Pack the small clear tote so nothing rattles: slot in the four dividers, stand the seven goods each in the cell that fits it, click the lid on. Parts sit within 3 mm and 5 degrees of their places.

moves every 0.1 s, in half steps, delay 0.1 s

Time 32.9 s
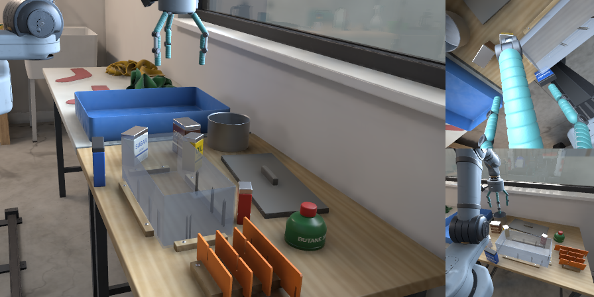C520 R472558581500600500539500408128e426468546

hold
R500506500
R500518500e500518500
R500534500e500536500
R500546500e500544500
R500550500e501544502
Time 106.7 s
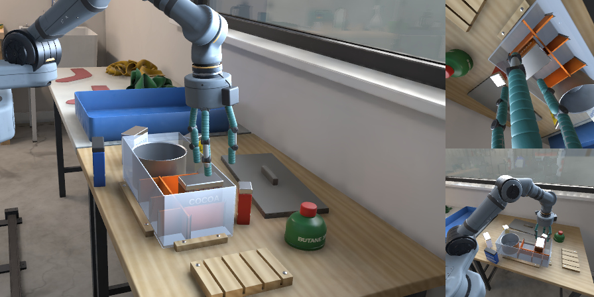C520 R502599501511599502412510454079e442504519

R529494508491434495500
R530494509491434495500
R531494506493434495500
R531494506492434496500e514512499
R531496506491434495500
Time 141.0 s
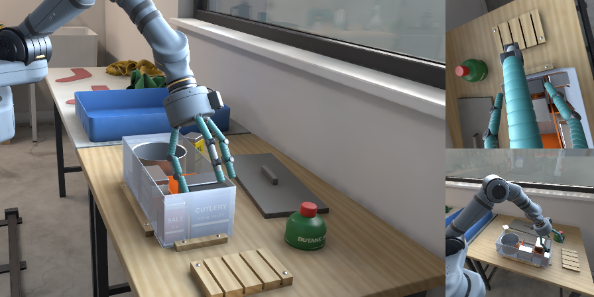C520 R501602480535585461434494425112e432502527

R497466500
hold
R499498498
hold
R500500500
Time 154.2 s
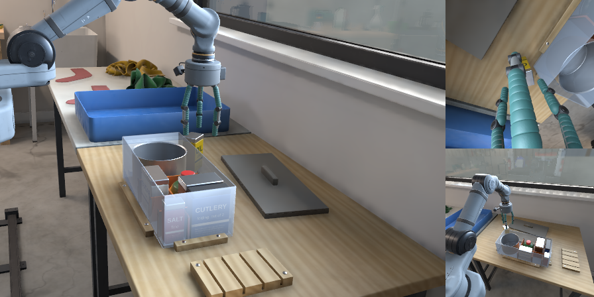C520 R490607584500600500511500401080e441507564

R499518498
hold
R500500500
hold
R500500500500500500476
hold
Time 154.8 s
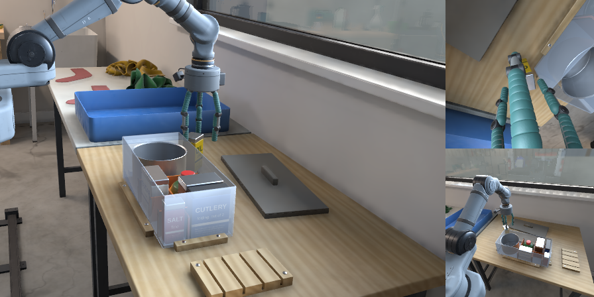C520 R490611584500600500511500401080e442508564

hold
hold
R501500502
hold
hold
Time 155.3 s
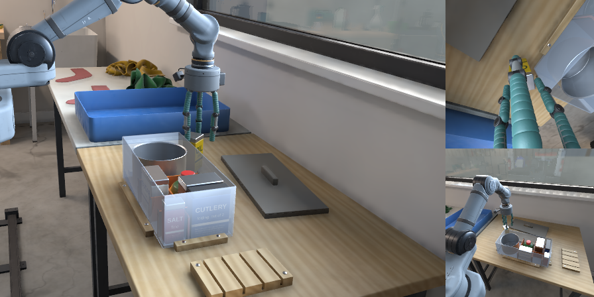C520 R490611584500600500512500401066e442508564

hold
R500496500
R500476500
R500448500
R500416497500502500500
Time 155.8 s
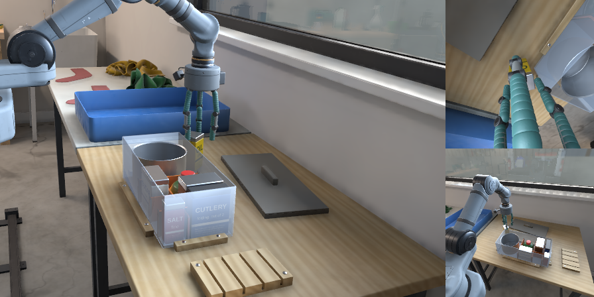C520 R490609584500600500512500401065e441507564

R498394491500506500500
R496382482500512500500
R493378472498520501500
R491382456500532503500
R488390443501542502500
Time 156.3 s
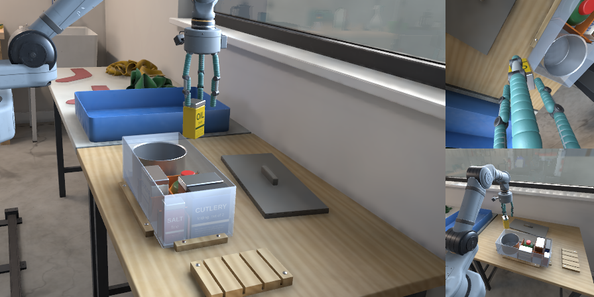C520 R489577579500600500500500400065e434495556

R486402424500552500500e473468460
R482414412500560503500
R480430406500566503500
R480446404500568503500
R480460401500570503500
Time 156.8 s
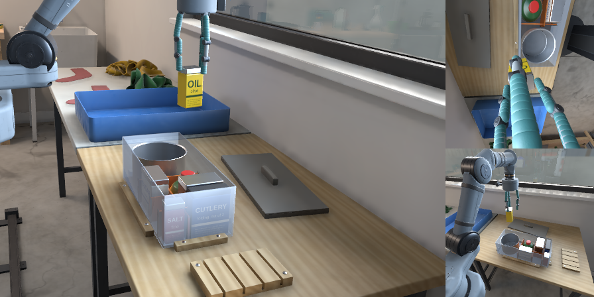C520 R485555560501600501454501411065e427488546

R480468401500570503500
R479472402500570503500
R479472402500570503500
R480472401500570503500
R480476404500568503500
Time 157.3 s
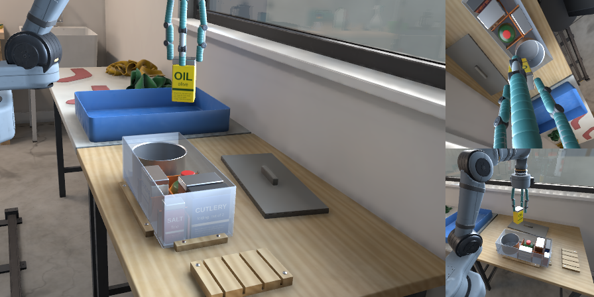C520 R480546533500600502409501458065e421483534

R480484404498568504500
R480494404500568503500
R481510405500568503500
R480532404500566503500
R483564417500558503500
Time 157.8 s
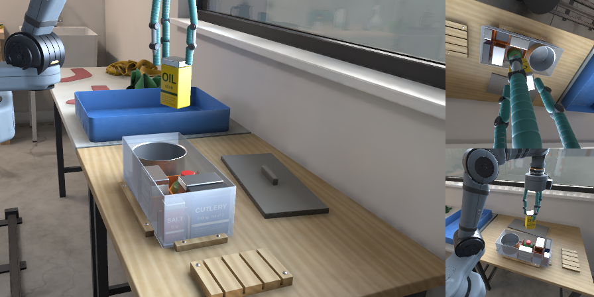C520 R474544504499600503404498528065e420482521

R487590432498548501500
R490606455498534501500
R493604475497520500500
R497586490497508500500
R499562498
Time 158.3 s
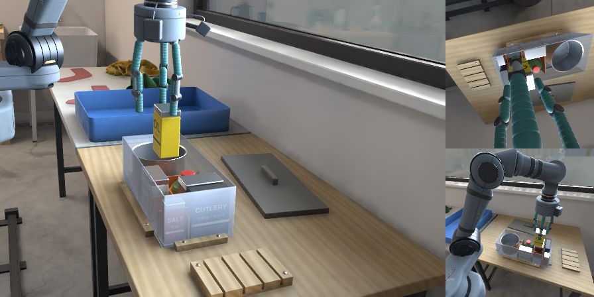C520 R470570490499600503420497560065e422486517

R501532502
hold
hold
hold
R500518500
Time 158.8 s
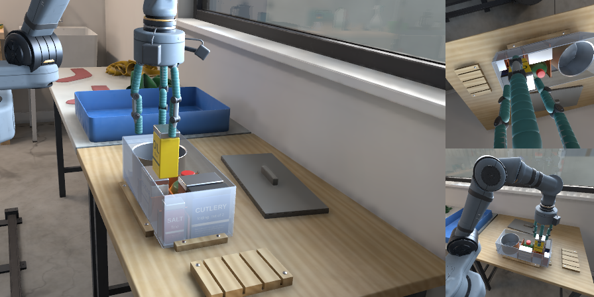C520 R471576490499600503420497560065e422487518

R500540497
R500558497e513524497
R502566499
R500564500
R500558500
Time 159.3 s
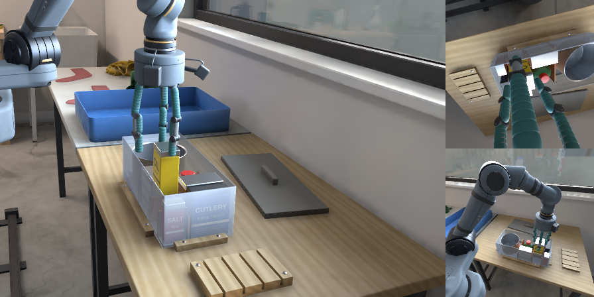C520 R471590490499600503420497559065e427493516

R499552498
R500550500
R500546500
R500542500
R500532500
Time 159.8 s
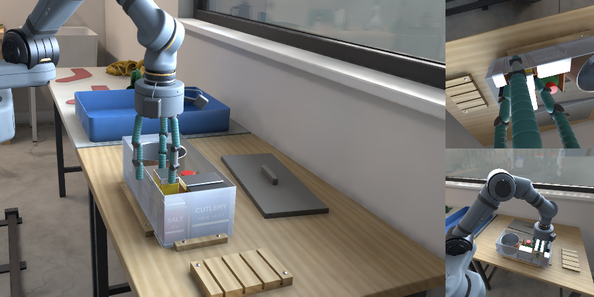C520 R471603489499600503420497559065e430497514

R500524500
R500512500
hold
hold
R500498500500502500510
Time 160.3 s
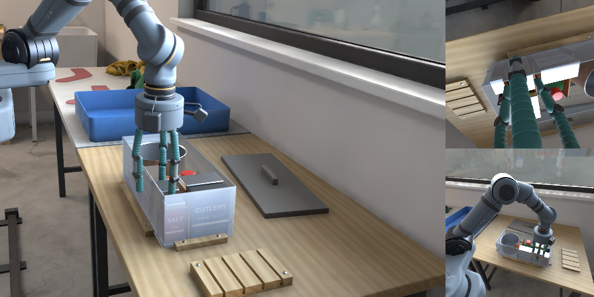C520 R471609489499600503420497559065e432500513

R500500500500502500505
hold
hold
R498498501
R500488500
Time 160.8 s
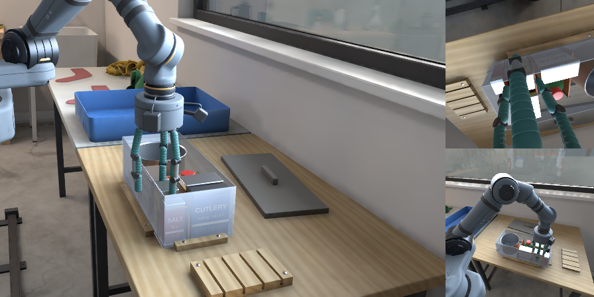C520 R471609489499600503420498560071e432500513

R499476498
R500468497
R500468500
R500480500
R500492500
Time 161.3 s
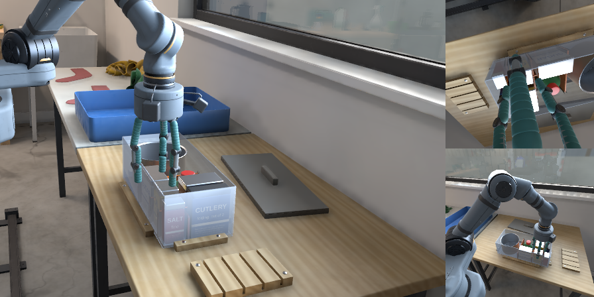C520 R471603489499600503420498560071e430497514

hold
hold
R508484507500492497540
R516466518502480496540
R532466534502464493540
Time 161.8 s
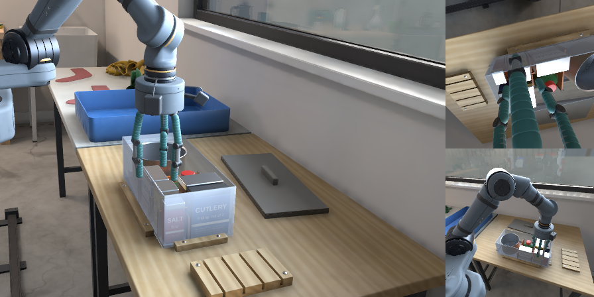C520 R473598491501600503416499554075e429495516

R546476545501448489540
R555486553500440487540
R556492558499436486537
R556500558497436487500
R555504556496438485500
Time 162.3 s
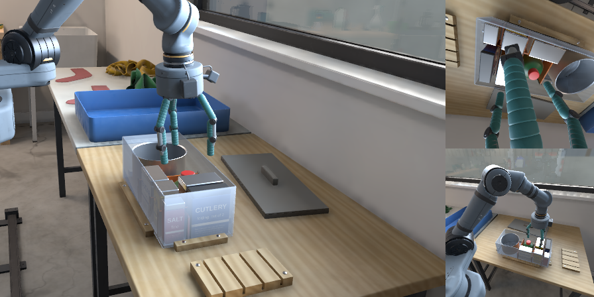C520 R487595505509599505400509501117e431495522

R557508557495438484500
R556508558495436484500
R556508558495436484500
R556508555492438483500
R557508557491438482500
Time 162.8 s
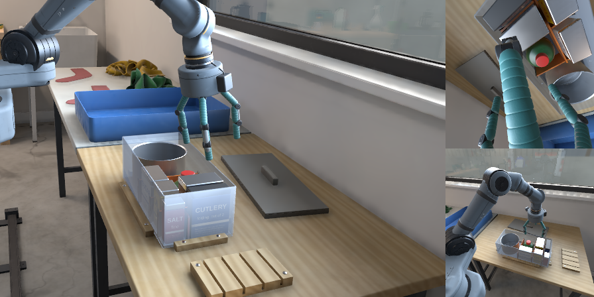C520 R502597521519598507420520443128e437498529

R556508558489440483500
R556508558488440482500
R557508557488438482500
R557508557485438481500
R556508555482440481500
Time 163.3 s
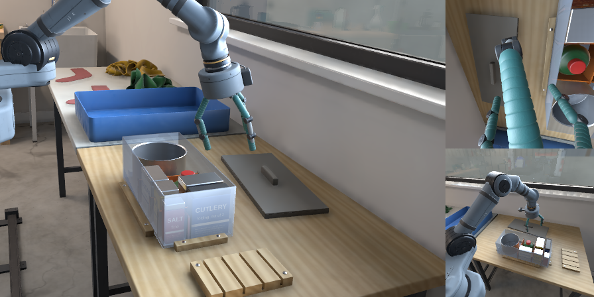C520 R518599537530595509469519407128e443503535

R557508557482440481500
R557510557482440481500
R556512555481442482500
R556516555479442481500
R557522557478442479500
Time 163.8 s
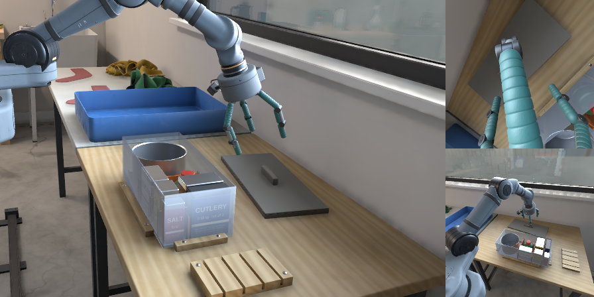C520 R532602551538592511521503402128e449509541

R557530557478444479500
R554546552477448480500
R548560544478454482500
R532560531487470487500e516560518
R516550513495486494500
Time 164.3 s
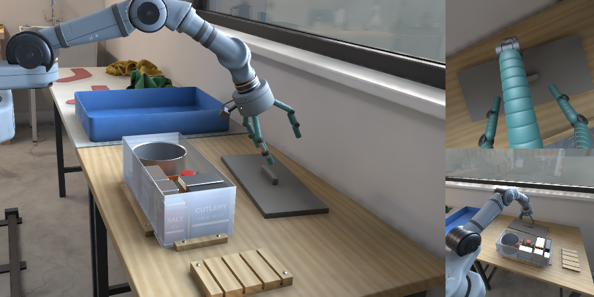C520 R545614565547588513563477426128e457523547

R504528502499496496500
R502508499
hold
hold
R504518499
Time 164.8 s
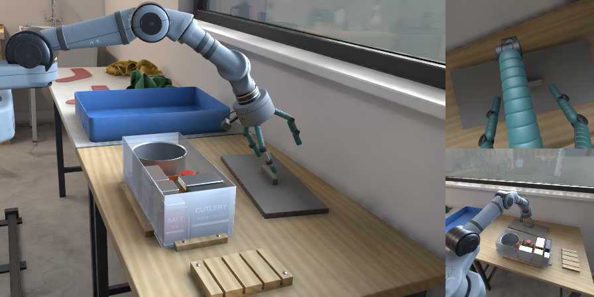C520 R547619566548587513565475429128e458529549

R509534498
R512542498
R510538503
R506522501
hold
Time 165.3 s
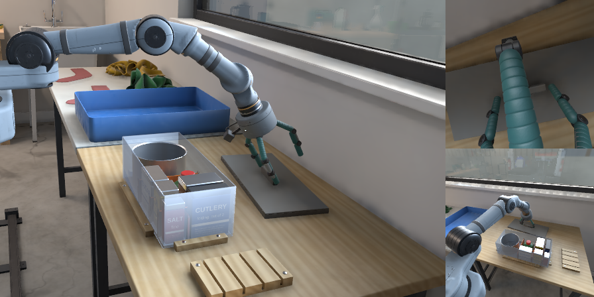C520 R549628566548587513565475428128e461537548

R500498500
hold
R500500500500500500480
hold
hold
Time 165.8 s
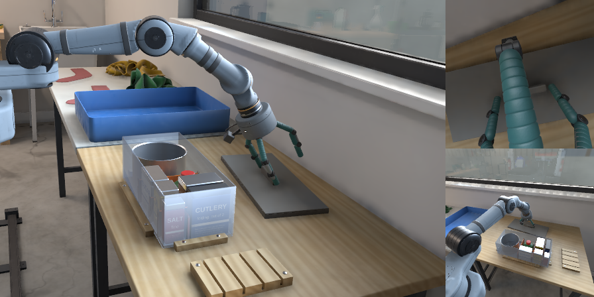C520 R549627566548587513565475428127e461537548

hold
hold
hold
hold
hold
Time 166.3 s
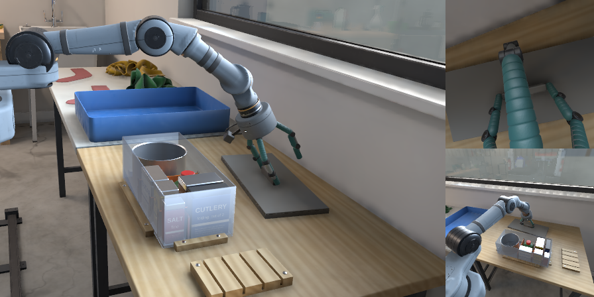C520 R549627566548587513565475428116e461537548

R500496500
R500478500
R500450500
R496420498502504503500
R491398495504508505500
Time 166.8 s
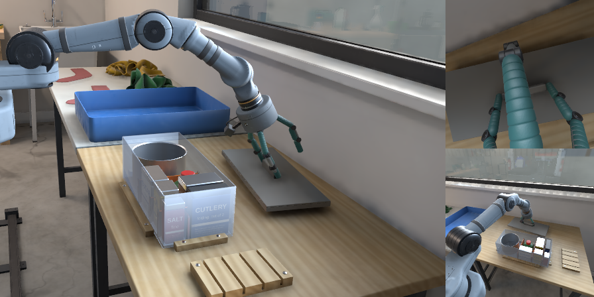C520 R549620566548586513565475428116e460533548

R481386489505516509500
R473384485508526514500
R461394477513538520500
R451408470514548524500
R446432467514556527500
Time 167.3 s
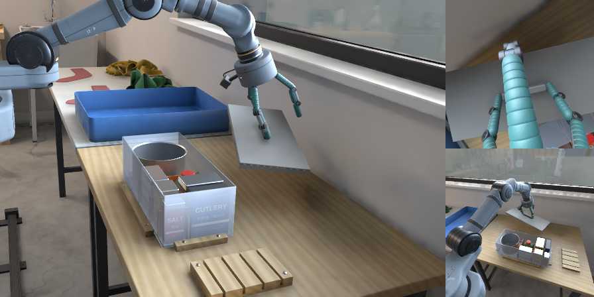C520 R541591562541591511547489413116e454516546

R443454466514560527500
R441474468513560526500
R441486468510560525500
R438494467505562526500
R440498466504562525500
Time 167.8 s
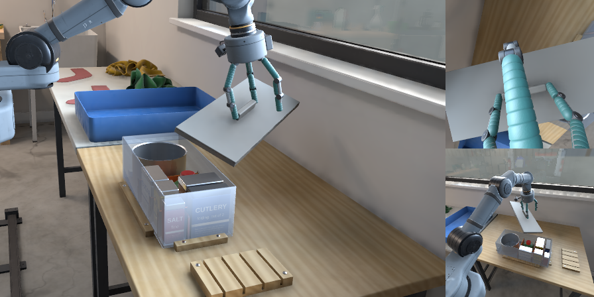C520 R526581553523597504493506400116e451509543

R440498466501562524500
R440496466500564523500
R440496466496562521500
R440498466493562521500
R440498466492564519500
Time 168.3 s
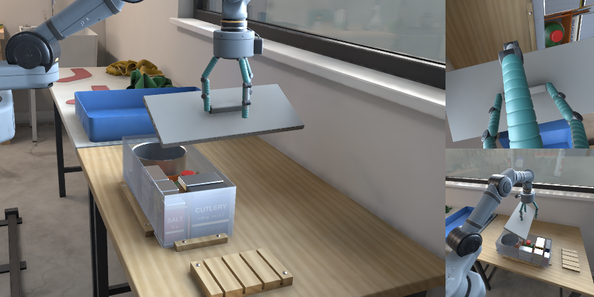C520 R508580543501600496433498426116e449506541

R440498466489564519500
R438496467486562518500
R438496467485562517500
R441498468482562516500
R440498466480562516500e499506498
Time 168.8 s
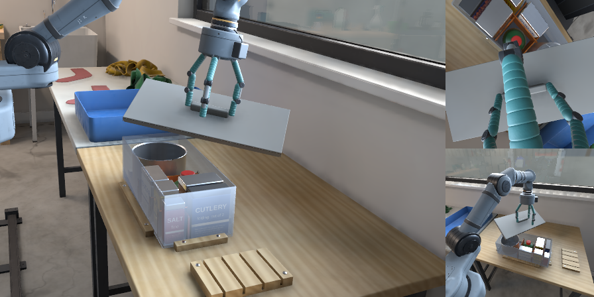C520 R492579534482598489405480478116e447504540

R441500468478560515500e496508501
R441504468477560513500
R440510466472558512500
R443518466472556512500
R445534469470554511500
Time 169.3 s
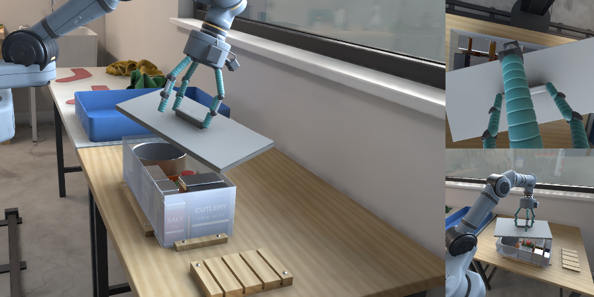C520 R478581526465592483410472532116e445505540

R449550471472548510500
R465554482481530505500
R484548492491514502500
R494528499
hold
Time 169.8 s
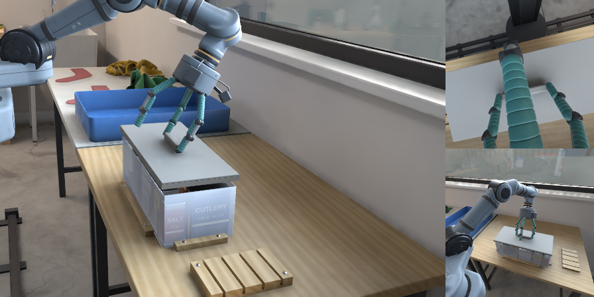C520 R469594521454586480426475563116e447512540

hold
R500498500
R500500500
R502508499
R503514498500500497500
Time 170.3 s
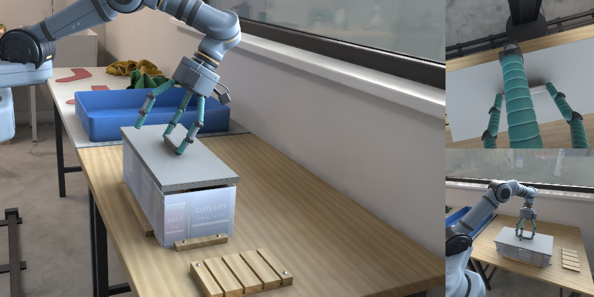C520 R469594521454587480426475563116e446512540

R503514498
R500512500
R500514500
R500514500
R500512500
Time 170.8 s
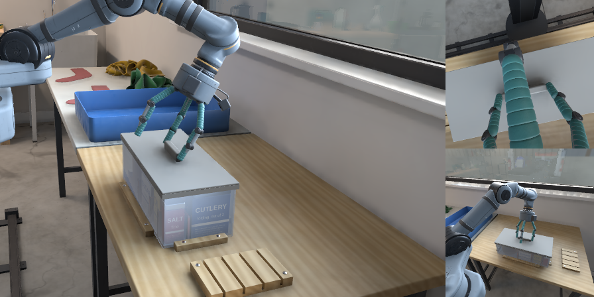C520 R469599521455587480426476563116e447514540

R500512500
R500518500
R502522499
R502522499
hold
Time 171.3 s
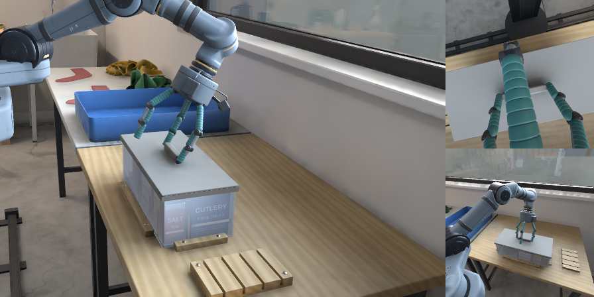C520 R469599521457588481425477562116e447515540

hold
R500508500498500501500
R500500500500500500500
R500496500
hold
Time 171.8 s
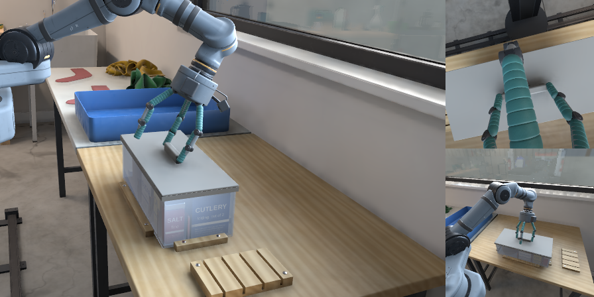C520 R469599521457588481425477562116e445514540

hold
R500498500500500500512
hold
hold
hold
hold
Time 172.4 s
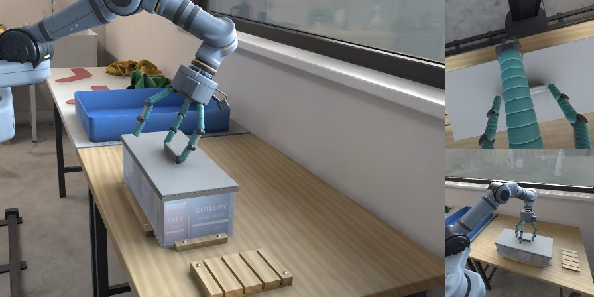C520 R469599521457588481425477562128e445514540

hold
R500490500
R500472500
R497454500
R493438498
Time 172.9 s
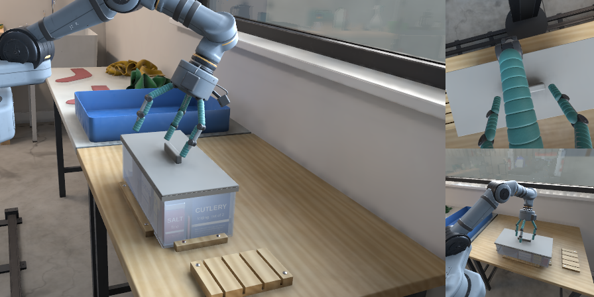C520 R469593521457588481425477562128e444510540

R488430494
R480428491
R476436489
R478450492
R486468496
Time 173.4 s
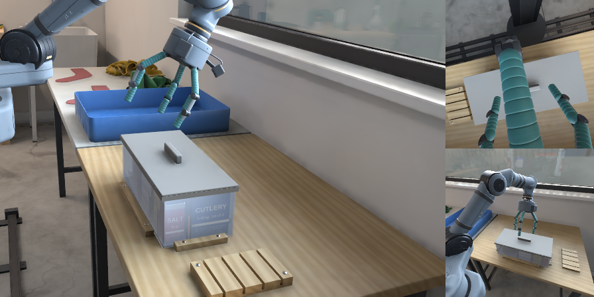C520 R464576518458589481425478562128e437499538

hold
R499498498
hold
hold
hold
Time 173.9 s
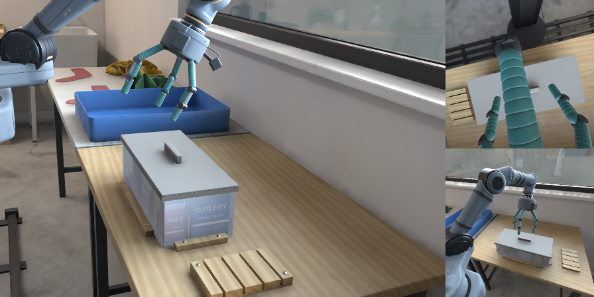C520 R463574518457588481425477562128e437499538

hold
hold
hold
hold
hold
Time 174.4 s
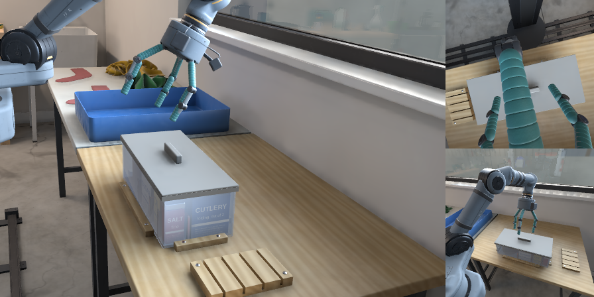C520 R463574518457588481425477562128e437499538

done
